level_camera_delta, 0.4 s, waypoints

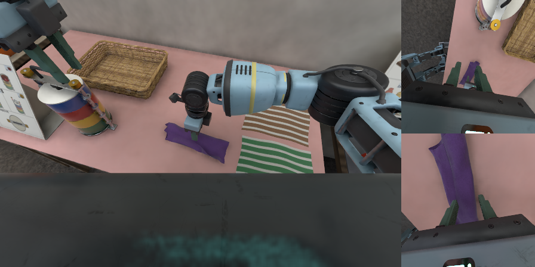R -13 507 301, -1 100 -1, 30 1 95, 47. L -269 211 270, 0 100 0, 21 0 98, 33. Base. Head 0 60. Camera 1353, 0 87 50, 100 0 0

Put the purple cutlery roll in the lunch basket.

R500530498500500500500 L500500500500499500500 B500500500
